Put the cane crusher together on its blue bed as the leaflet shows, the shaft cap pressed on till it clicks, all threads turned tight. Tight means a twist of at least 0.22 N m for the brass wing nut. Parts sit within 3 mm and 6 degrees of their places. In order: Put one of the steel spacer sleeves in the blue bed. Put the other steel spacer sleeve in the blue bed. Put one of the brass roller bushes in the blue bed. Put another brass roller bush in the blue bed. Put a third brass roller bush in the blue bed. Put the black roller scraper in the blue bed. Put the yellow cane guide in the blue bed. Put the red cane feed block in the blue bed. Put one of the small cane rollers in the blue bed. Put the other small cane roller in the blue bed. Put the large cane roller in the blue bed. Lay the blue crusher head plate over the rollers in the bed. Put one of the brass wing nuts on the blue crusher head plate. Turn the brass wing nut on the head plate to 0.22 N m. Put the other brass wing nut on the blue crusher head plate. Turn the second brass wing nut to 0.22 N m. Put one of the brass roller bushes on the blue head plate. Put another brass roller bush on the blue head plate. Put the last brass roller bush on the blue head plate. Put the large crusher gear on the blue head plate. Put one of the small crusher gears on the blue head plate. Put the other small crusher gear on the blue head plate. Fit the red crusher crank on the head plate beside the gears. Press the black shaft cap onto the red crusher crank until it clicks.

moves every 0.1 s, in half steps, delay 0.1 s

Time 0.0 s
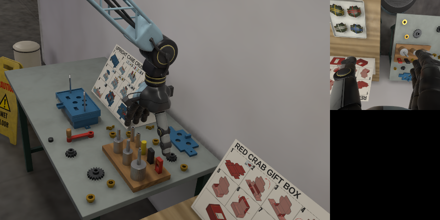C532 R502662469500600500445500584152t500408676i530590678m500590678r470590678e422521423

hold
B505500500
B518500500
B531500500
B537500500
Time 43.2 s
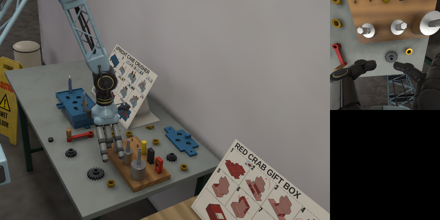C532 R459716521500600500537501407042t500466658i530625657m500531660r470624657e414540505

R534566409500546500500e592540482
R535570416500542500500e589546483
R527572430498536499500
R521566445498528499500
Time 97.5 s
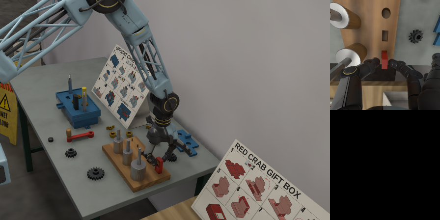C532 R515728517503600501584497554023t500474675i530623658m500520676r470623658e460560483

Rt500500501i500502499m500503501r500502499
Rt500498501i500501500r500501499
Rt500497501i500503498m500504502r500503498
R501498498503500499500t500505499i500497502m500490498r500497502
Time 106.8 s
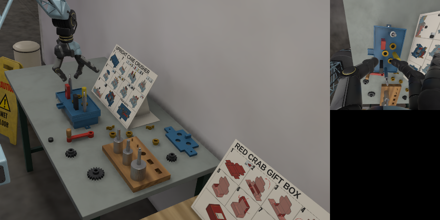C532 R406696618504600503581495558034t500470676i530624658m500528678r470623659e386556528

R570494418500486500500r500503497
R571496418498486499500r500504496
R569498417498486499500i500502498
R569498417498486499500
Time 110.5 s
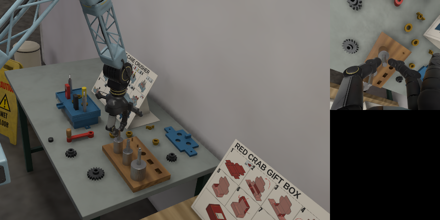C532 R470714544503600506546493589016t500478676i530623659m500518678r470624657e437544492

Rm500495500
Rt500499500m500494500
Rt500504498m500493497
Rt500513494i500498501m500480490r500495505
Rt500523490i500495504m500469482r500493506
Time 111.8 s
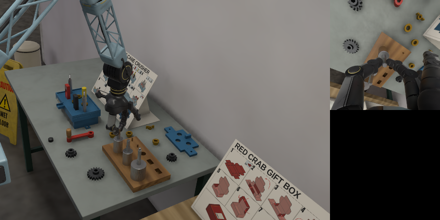C532 R470712544503600506546493589006t500483675i530606671m500512678r470606671e437543492

R487432516500496500500
R479422530498494499500i500495502r500498501
R470416543500494500500r500498501
R460420556500492500500
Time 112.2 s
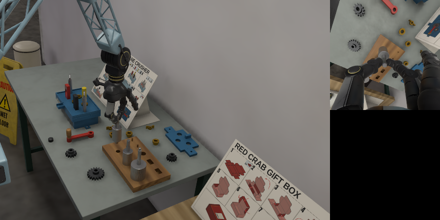C532 R467699548504600506543493590006t500483675i530601674m500512678r470601674e431536487

R454424566500488500500i500495502r500498501
R449430572500486500500
R446434577500486500500
R445438579499486502500
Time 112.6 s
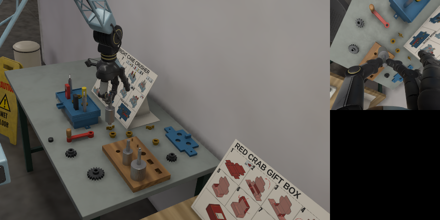C532 R458685562503600507535492593006t500483675i530595676m500512678r470599675e422530486

R444440581499486502500
R443444583500486500500
R442446584500486500500
R439452585500484500500
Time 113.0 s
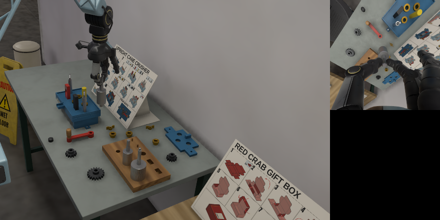C532 R446673579502600507526493596006t500483675i530595676m500512678r470599675e415529490

R438458587500484500500
R438468587500484500500
R439480585502484501500
R444502581502486501500
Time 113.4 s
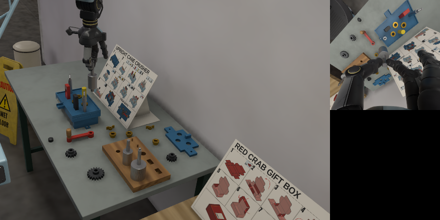C532 R433666596501600506515494599006t500483675i530595676m500512678r470599675e411532497

R451524571502488501500
R459546557501490498500
R470564543501492498500
R480572528
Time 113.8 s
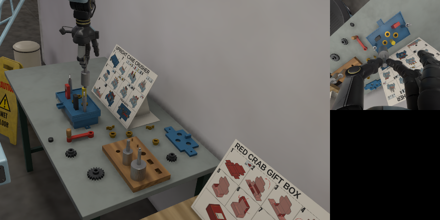C532 R423673610501600506506494600006t500483675i530595676m500512678r470599675e409540508

R491576513502498501500
R496566503
R499550497
R501532498
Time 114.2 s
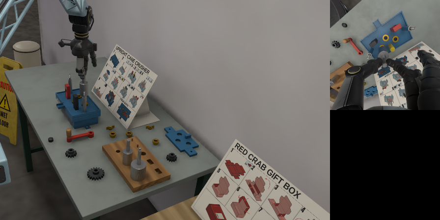C532 R421689613500600506505494600006t500483675i530595676m500512678r470599675e410549516

R501518498
R501508498
hold
hold
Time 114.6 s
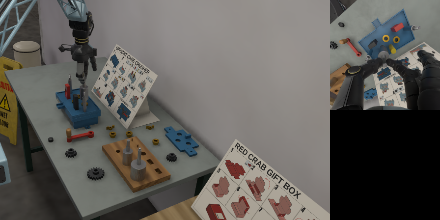C532 R421693613500600507505493600006t500483675i530595676m500512678r470599675e411552518

hold
R501496498
R502500496500498500500
R502504496
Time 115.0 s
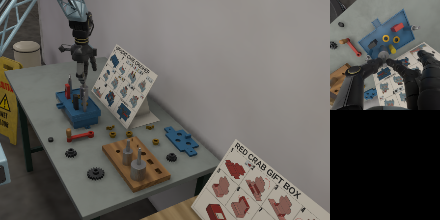C532 R421694613500600507505493600006t500483675i530595676m500512678r470599675e411552518

R502506496
R501506498
R498506499
R498504499
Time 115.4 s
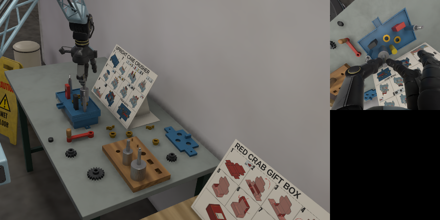C532 R422696613500600507504493600006t500483675i530595676m500512678r470599675e411553519

R501504498
R501506498
R501506498
R498506499
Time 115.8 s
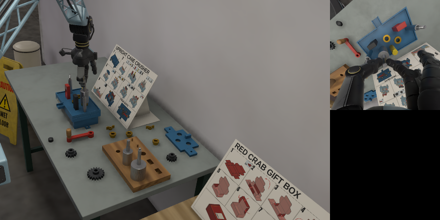C532 R422698613500600507504493600006t500483675i530595676m500512678r470599675e412554520

R498504499
R501502498
R501498498
hold
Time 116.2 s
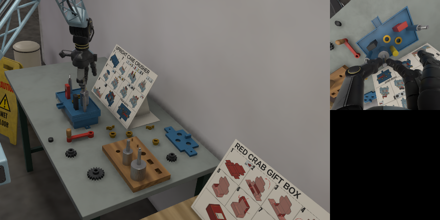C532 R422700613500600507504493600006t500483675i530595676m500512678r470599675e412555521

hold
R500494500
hold
R500498500t500517492m500473486r500499500
Rt500506498m500490496
Rt500499500m500500501r500501500
Rm500501500r500501500
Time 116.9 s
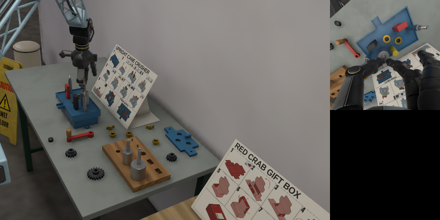C532 R422700613500600507504493600007t500482675i530595676m500512678r470598675e412555521

hold
Rt500500499m500501499
R501498498t500498499m500502499
Rt500493499i500510495m500509499r500508495
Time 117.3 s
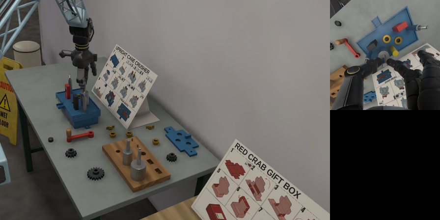C532 R422700613500600507504493600012t500480675i530595676m500515678r470600675e412555521

R500494500t500488500i500517491m500512500r500514491
R500480500i500517491r500519487
R500460500t500494501i500516489r500515489
R499430497t500499500i500514489m500503500r500512491
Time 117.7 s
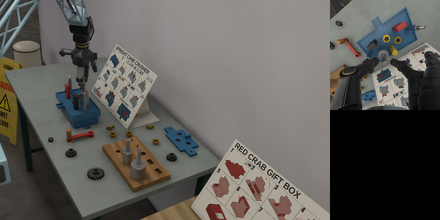C532 R422697613500600507504493600033t500470675i530611668m500526678r470614665e412554520

R502414492t500501500i500511491r500507494
R522428469500504500500t500501500i500508494r500505496
R542462436500510500500
R557492417500512500500r500504497
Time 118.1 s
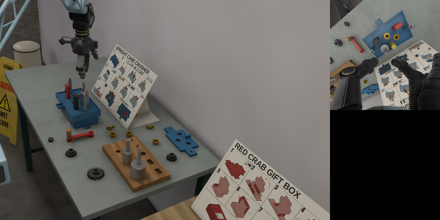C532 R424683609501600507506493600035t500470675i530624657m500528678r470622659e410546513

R560506412500512500500r500502498
R560512412499512502500
R560514412499512502500
R560516412498512499500r500502498
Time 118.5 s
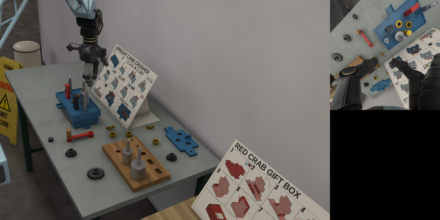C532 R436684591501600508515492599034t500470675i530625657m500528678r470623659e415538503

R559518414498512499500
R559520414498512499500
R560520412500514500500
R560520412500514500500
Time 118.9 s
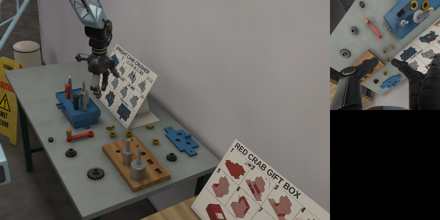C532 R449688574502600507523492597034t500470675i530625657m500528678r470623659e419535495

R557520413499512502500
R559522414499512502500
R559524414500512500500
R559526414498512499500
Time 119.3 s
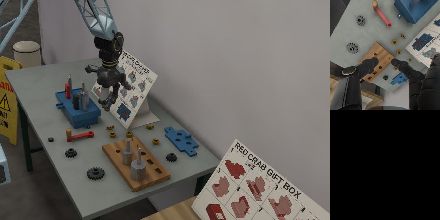C532 R461692556502600507532492594034t500470675i530625657m500528678r470623659e425533487

R558526416498512499500
R560528417500512500500
R556530415500512500500
R552530423500510500500
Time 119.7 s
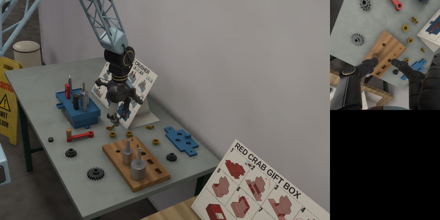C532 R473698539503600507540492591034t500470675i530625657m500528678r470623659e432533481

R542530436500510500500
R530528455
R520522472498504499500
R509512487
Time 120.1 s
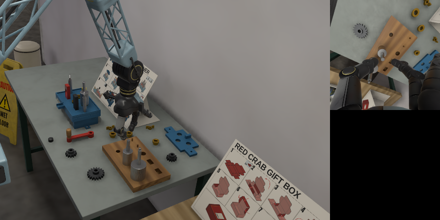C532 R481704527503600507545492589034t500470675i530625657m500528678r470623659e440535476

hold
hold
R500500500
hold
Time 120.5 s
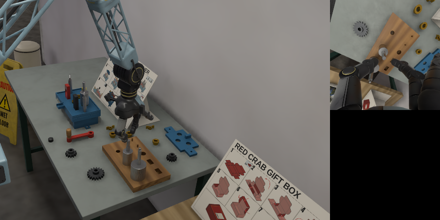C532 R482705526504600507545493589034t500470675i530625657m500528678r470623659e441536476

hold
hold
R499500502
hold
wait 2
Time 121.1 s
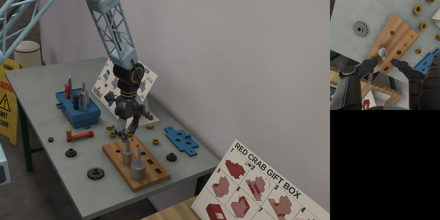C532 R482705526504600506545493589034t500470675i530625657m500528678r470623659e441536476

R500518500t500502500m500497500r500502498
R500536500502500501500t500504500m500496500
R500546500m500496500
R501540498t500501500m500497499
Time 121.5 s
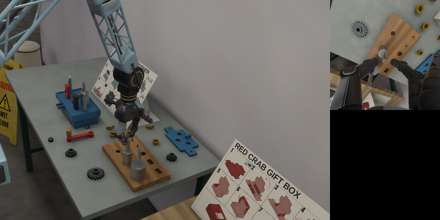C532 R482710526503600507545492589030t500472675i530625657m500525678r470622660e443539478

R498524499t500507498i500497502m500488496r500500499
Rt500501500i500500499m500499500r500503497
Rt500504499i500499500m500494499r500502498
Rt500498501i500503498m500505502r500505495
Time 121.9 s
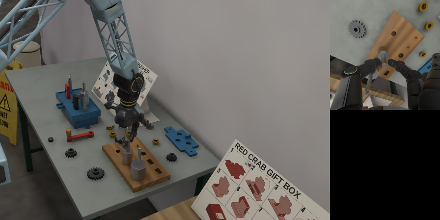C532 R482714526503600507545492589020t500476675i530622658m500519676r470619662e445542480

Rt500499501m500502501
Rt500502501m500499501
R501500498498502499500t500503501m500497501
Rt500504501
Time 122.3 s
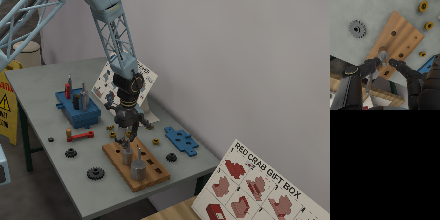C532 R482714526503600507545492589021t500476676i530625657m500520678r470619662e445542480

Rt500505500m500496500
Rt500505500m500495500
Rt500506500m500495500
Rt500501500m500495500
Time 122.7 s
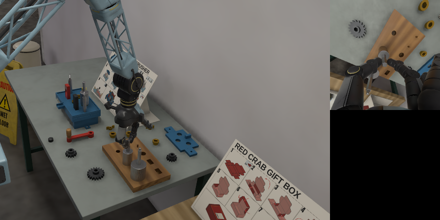C532 R482714526504600506546493588011t500480676i530625657m500515678r470619662e445542481

Rt500504498m500494498
Rt500513494i500496503m500481491r500502498
Rt500522490i500493506m500469483r500499501
Rt500525488i500493506m500466480r500495504
Ri500492506r500494504
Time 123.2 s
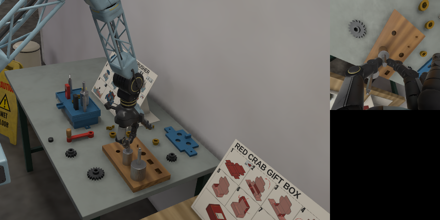C532 R482714526504600506546493588007t500482676i530622660m500512677r470617663e445542481

Ri500492506m500466481r500494505
Ri500492506r500494504
Ri500492505r500492505
Ri500492505
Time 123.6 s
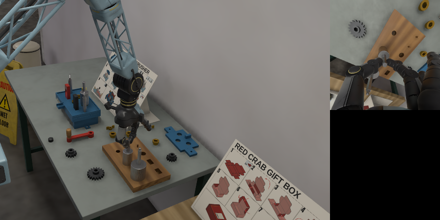C532 R482714526504600506546493588006t500483675i530613667m500512677r470611668e445542481

R500496500i500492505r500494503
Ri500492505r500495502
Ri500493504r500495502
Ri500496502r500495503
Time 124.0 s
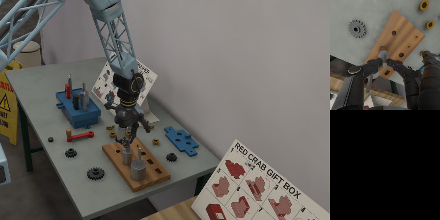C532 R482714526504600506546493588006t500483675i530603673m500512677r470602673e445542481

R498494499r500494503
R498490499i500498500
R500480500i500498501r500498501
R500464500i500497501r500499500
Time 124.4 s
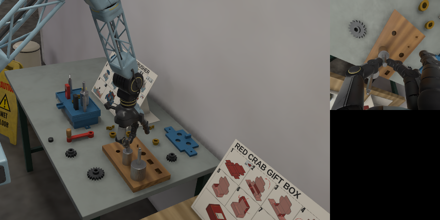C532 R482714526504600506546493588006t500483675i530599675m500512677r470596676e444542481

R494448506
R489430517
R479422530500498500500
R472420542
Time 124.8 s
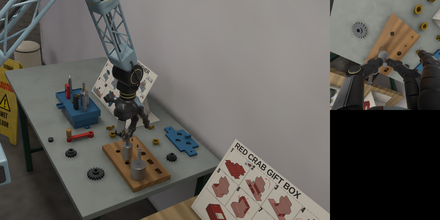C532 R481705527504600506546492588006t500483675i530595676m500512677r470595676e440536478

R464422553
R455426564
R448432574500498500500
R446438577
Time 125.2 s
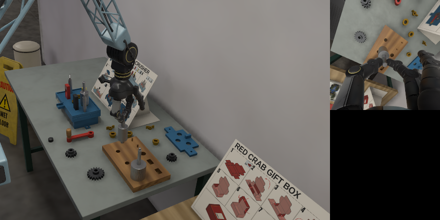C532 R474690538504600507545492589006t500483675i530595676m500512677r470595676e429529476

R447440580
R447442580499498502500
R444444581
R443446583502498501500
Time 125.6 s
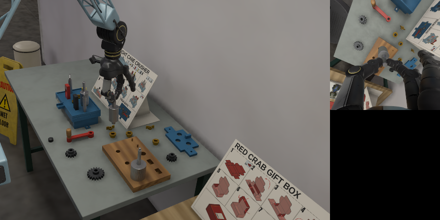C532 R463678554504600506544493589006t500483675i530595676m500512677r470595676e419526480

R442448584502498501500
R442450584
R442454584500498500500
R441458586
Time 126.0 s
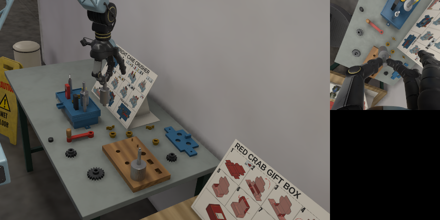C532 R451668571503600507543493590006t500483675i530595676m500512677r470595676e412525484

R441460586500498500500
R440464588
R440470588502498501500
R439474590503496499500
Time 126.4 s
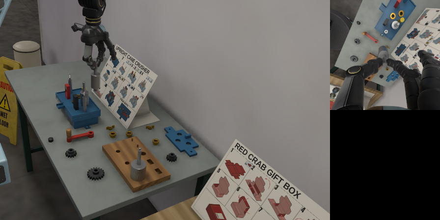C532 R438661589503600506542493590006t500483675i530595676m500513677r470595676e407528492

R439482590
R437492589
R438506587500498500500
R443520583
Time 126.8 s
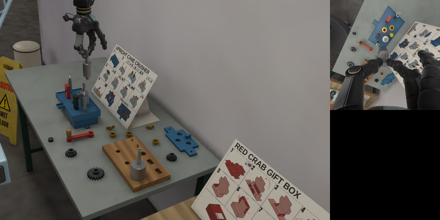C532 R426658607504600507541492591006t500483675i530595676m500513677r470595676e403534502

R448536577502498501500
R455554564
R466568550
R475580537
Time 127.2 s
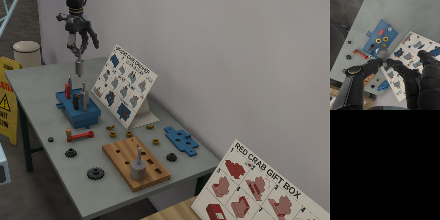C532 R415666623503600506540493592006t500483675i530595676m500513677r470595676e400545516

R485582524
R492578514
R498564504
R498548499
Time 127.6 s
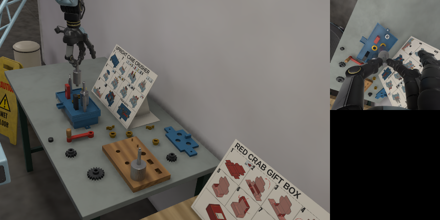C532 R411683629503600506540493592006t500483675i530595676m500513677r470595676e399555525

R499530497
R499516497
R501506498
hold
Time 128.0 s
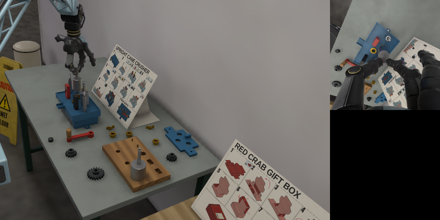C532 R410692629503600507540493592006t500483675i530595676m500513677r470595676e400559528

hold
hold
hold
R503498499500498500500
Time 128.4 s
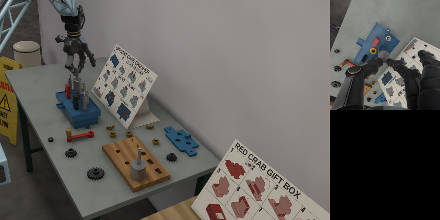C532 R411693630503600507540492591006t500483675i530595676m500513677r470595676e400559528

R504502500
R504506500
R502506501
R500506500
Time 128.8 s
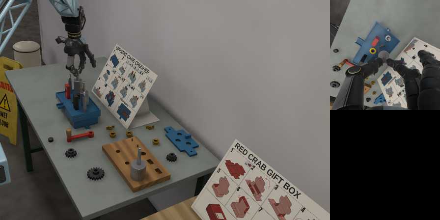C532 R411694630503600507539493592006t500483675i530595676m500513677r470595676e400560529

R501506498
R501506498
R499506497
R498506499
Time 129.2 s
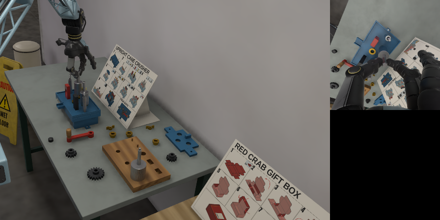C532 R411696630503600507539493592006t500483675i530595676m500512677r470595676e400562529

R499506497
R501506498
R501506498
R500504500
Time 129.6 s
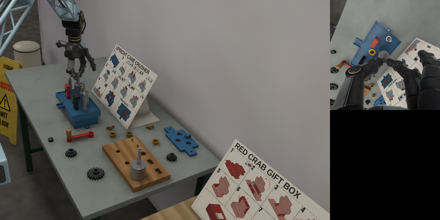C532 R411699630503600507539493592006t500483675i530595676m500513677r470595676e401563530

Rt500523489i500499500m500465480
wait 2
Rt500522490m500467481
R501498498t500511496m500483493
R501496498t500499500m500499500
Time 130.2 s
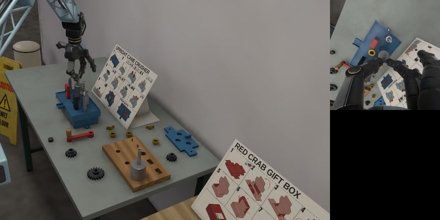C532 R411700630503600507539492592007t500483675i530594676m500513677r470595676e401564531

Rm500501500
R499498497
Rt500500499m500500499
Rt500499499m500501499
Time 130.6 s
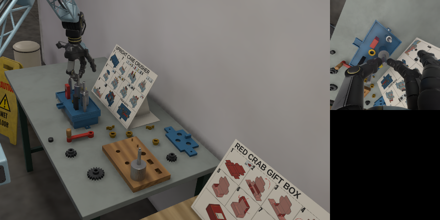C532 R411700630503600507539492592011t500481676i530594676m500515678r470595676e401563531

R500498500t500495499i500504498m500505499r500504498
R500494500t500490500i500517491m500511500r500515492
R500478500t500489500i500520489m500512500r500520489
R501460498t500493501i500517490m500509501r500520488
R503430495i500514490r500515489
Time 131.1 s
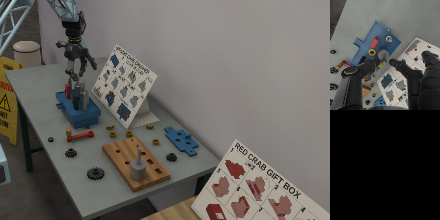C532 R411698630503600507539492592027t500473675i530608669m500524678r470607670e400563530

R508414486500498500500i500511492m500501500r500510492
R528432458500490500500i500508493
R548468426500484500500i500505496e541446443
R563494407500480500500r500504496
